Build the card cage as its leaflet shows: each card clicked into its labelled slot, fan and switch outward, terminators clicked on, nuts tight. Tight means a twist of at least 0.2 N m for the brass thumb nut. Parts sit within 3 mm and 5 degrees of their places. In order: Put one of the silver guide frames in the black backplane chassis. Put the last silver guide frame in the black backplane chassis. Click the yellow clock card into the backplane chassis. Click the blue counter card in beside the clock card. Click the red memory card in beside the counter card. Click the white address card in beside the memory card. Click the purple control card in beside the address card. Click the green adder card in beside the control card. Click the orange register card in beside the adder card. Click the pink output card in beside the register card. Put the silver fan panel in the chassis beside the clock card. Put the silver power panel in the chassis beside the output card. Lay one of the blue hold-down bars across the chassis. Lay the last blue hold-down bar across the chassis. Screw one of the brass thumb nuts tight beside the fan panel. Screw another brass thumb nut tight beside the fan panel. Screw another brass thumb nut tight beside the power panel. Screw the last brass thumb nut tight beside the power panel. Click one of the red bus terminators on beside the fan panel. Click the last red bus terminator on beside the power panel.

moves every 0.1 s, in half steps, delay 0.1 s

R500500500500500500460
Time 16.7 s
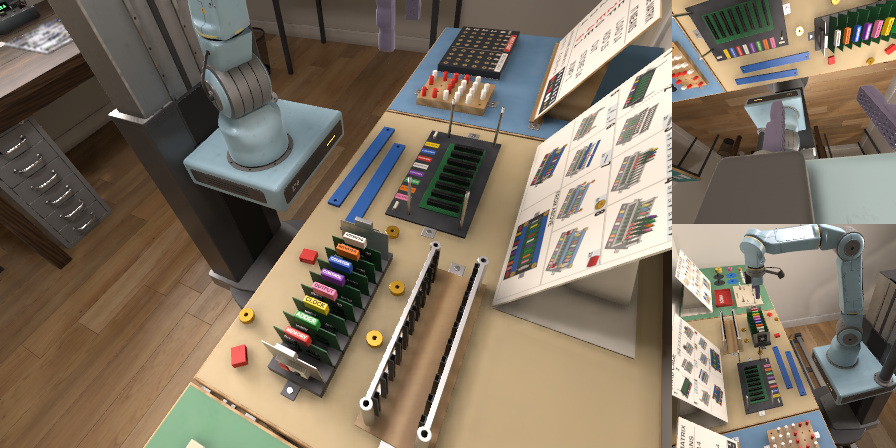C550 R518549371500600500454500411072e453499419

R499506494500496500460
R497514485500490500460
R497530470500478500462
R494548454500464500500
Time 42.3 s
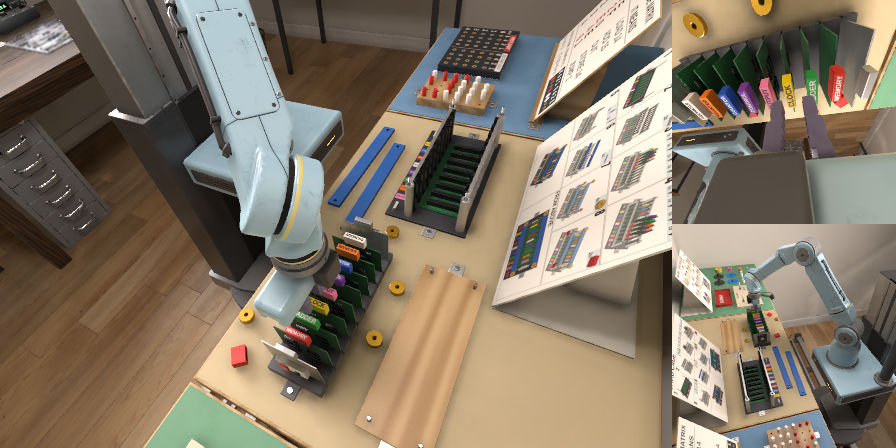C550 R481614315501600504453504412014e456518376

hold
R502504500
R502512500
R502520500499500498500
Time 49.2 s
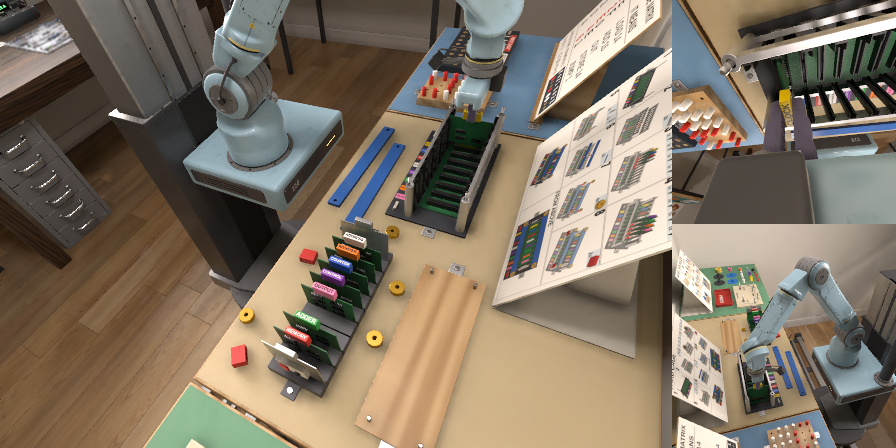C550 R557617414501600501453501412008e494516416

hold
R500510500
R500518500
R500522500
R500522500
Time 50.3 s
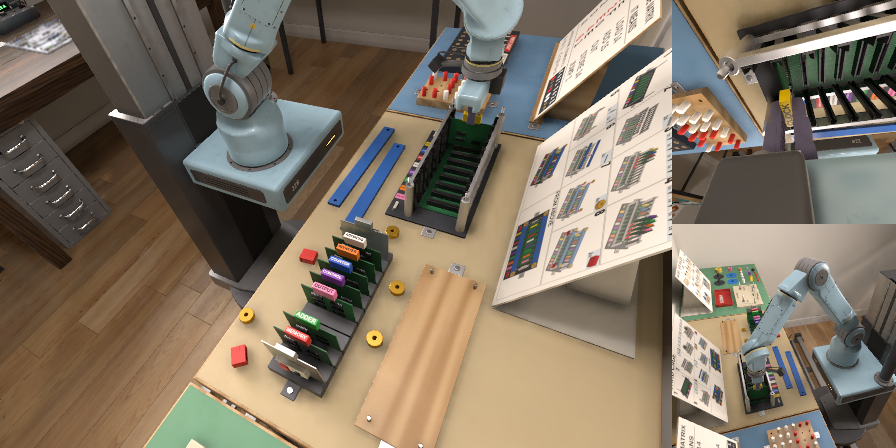C550 R558619414500600501453501412008e494517416

R500498500
hold
R500496500
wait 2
R500496500500500500510
R500496500500500500505
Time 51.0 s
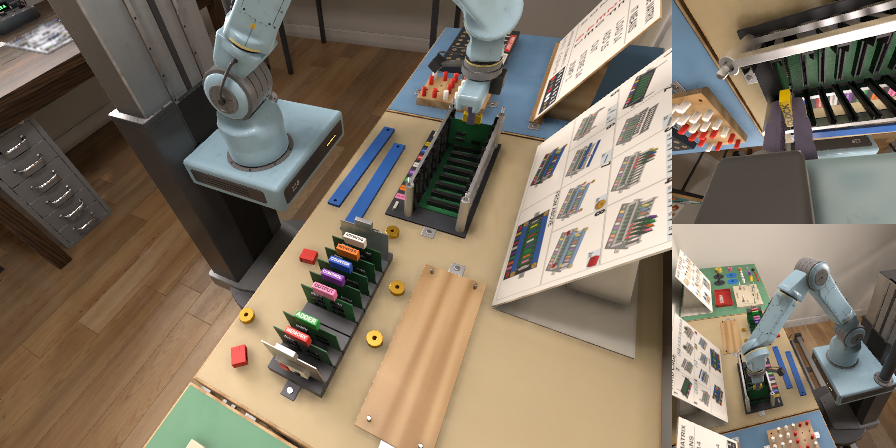C550 R557619414501600501453501412008e494517416

hold
hold
R500496502
R500484502
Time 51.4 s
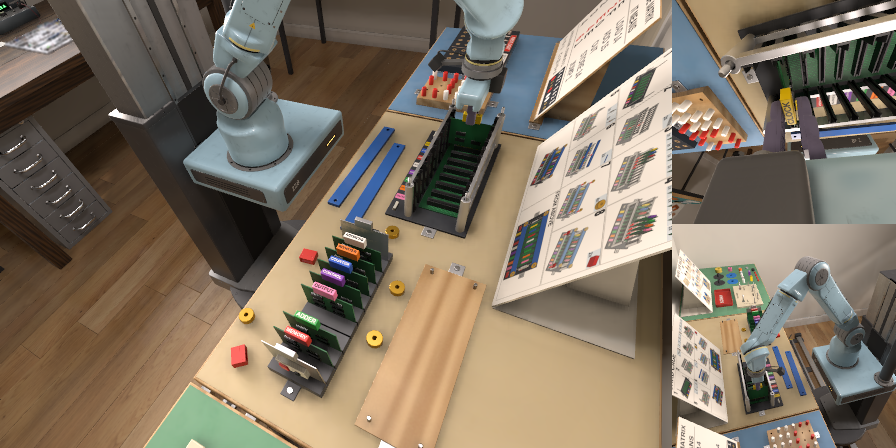C550 R558618414501600501453501412014e494516416

R498470500
R494460492
R479464475
R462478452
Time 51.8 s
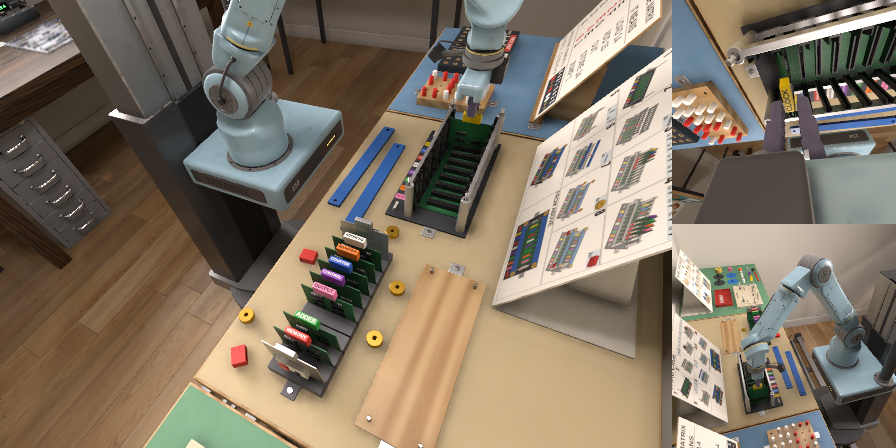C550 R557612413501600501453501412014e491514416

R446494432
R435500419
R430500414
R428500411502500500500
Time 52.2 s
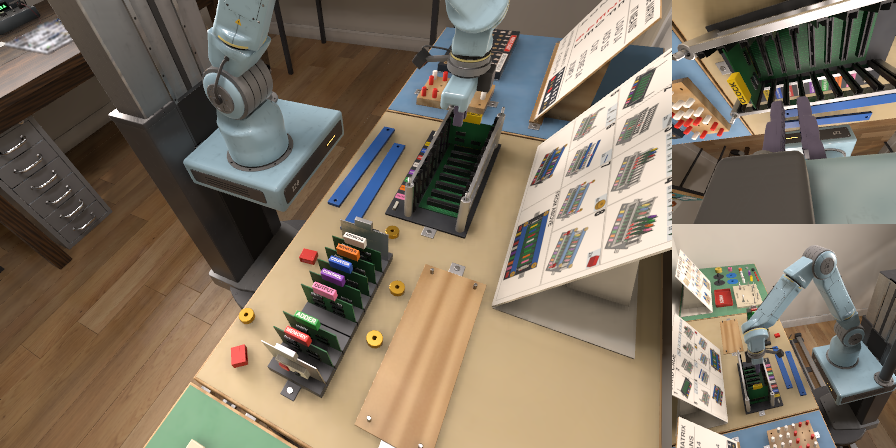C550 R546610400501600501453501412014e482510412

R431500416
R430500414
R430500414500500498500
R430500414
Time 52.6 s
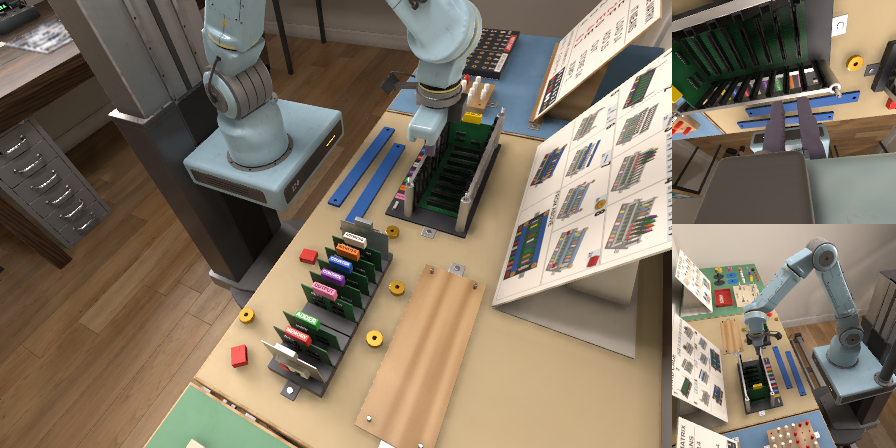C550 R530610381501600502453502412014e472508406

R430500414
R432500414
R432500414
R430500414500500500500e466508459
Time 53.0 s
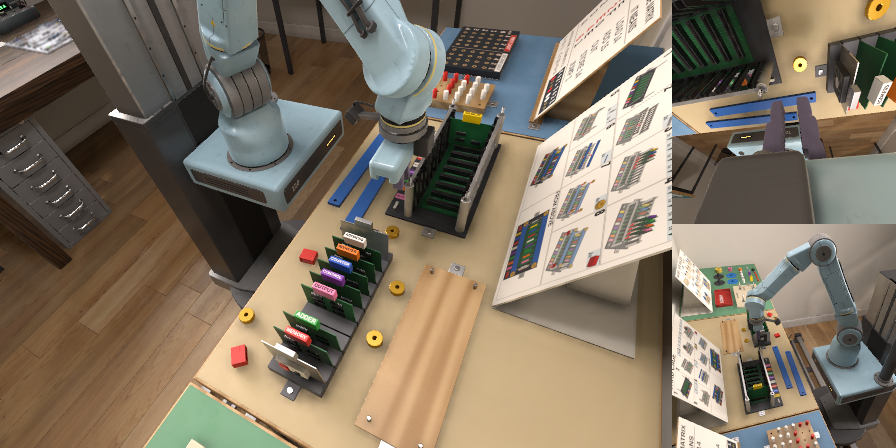C550 R515610362502600503453503412014e465507400

R430502414502500500500e467510457
R430500414
R436502421
R444508433
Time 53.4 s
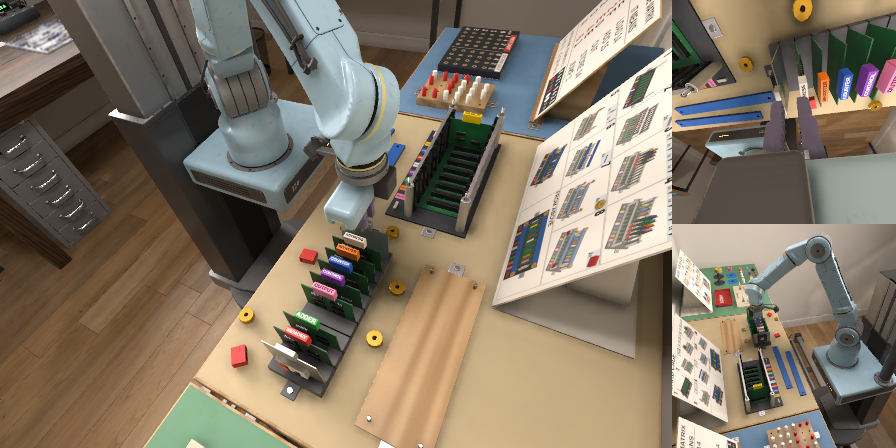C550 R499610343502600504453504412014e458509392

R462516452
R479524475500500500500
R494522490
R499512498
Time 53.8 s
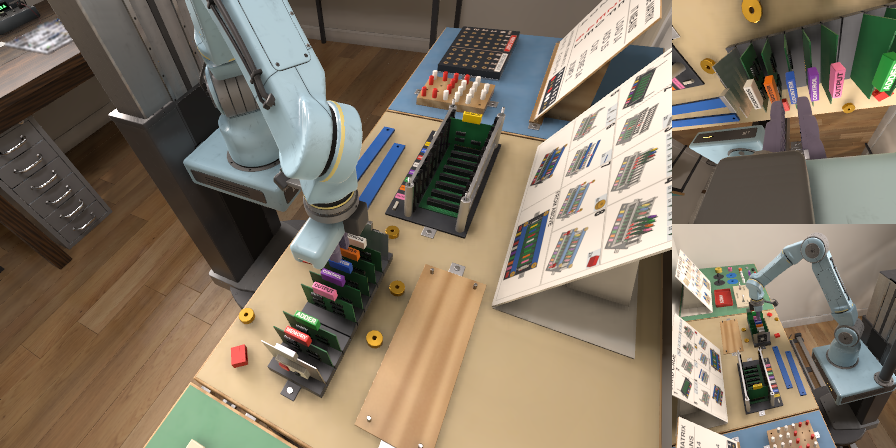C550 R490614332502600504453505412014e456513384

hold
hold
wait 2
R502506500
R502516500
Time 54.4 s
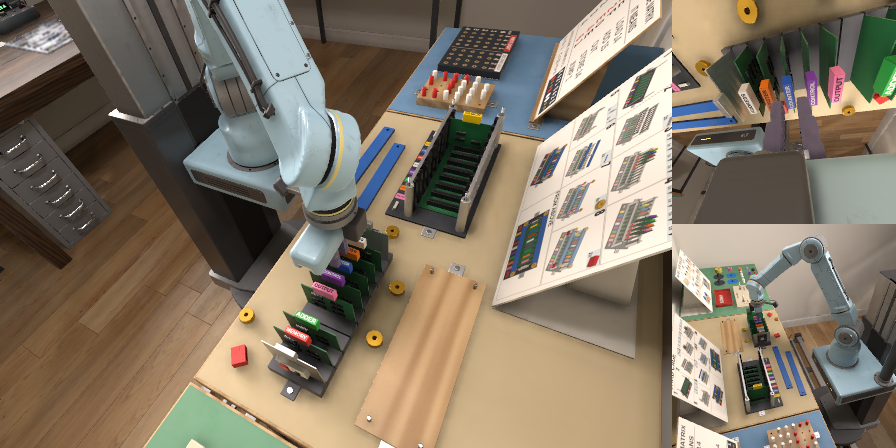C550 R490614332502600504453504412014e456513384

R500524502
R500526502
R500522500
R498516500
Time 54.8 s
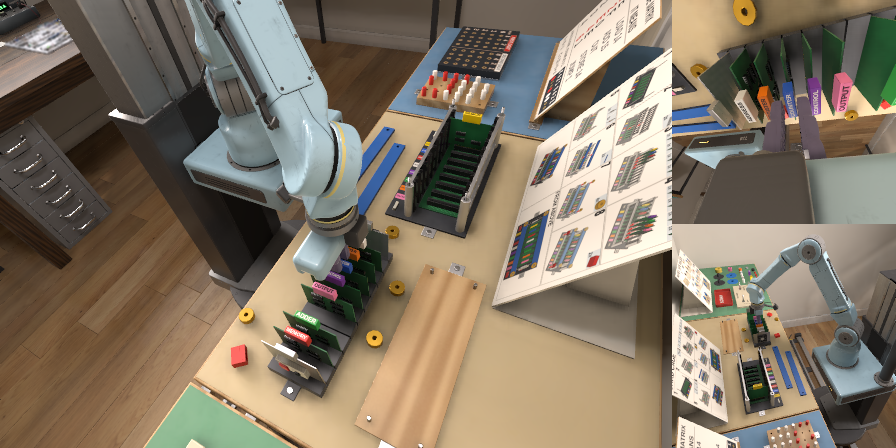C550 R490619332502600504453504412014e457514382

R498508500
hold
hold
R500500500500500500486
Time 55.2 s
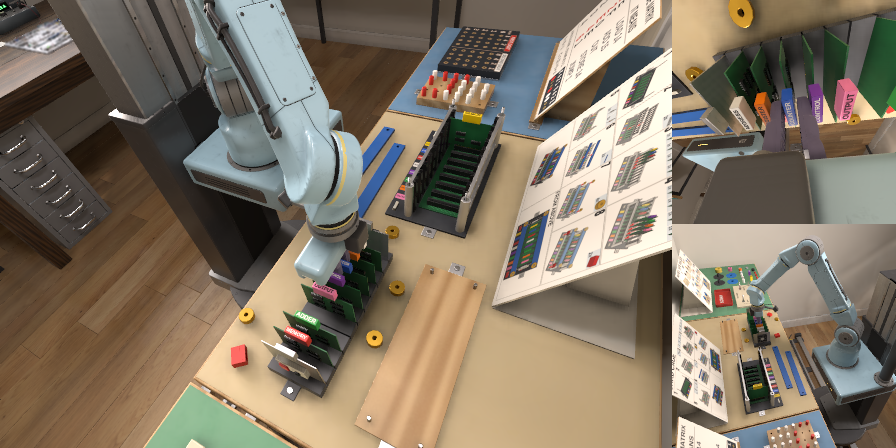C550 R490621332502600504453504412014e457515381

hold
hold
hold
hold
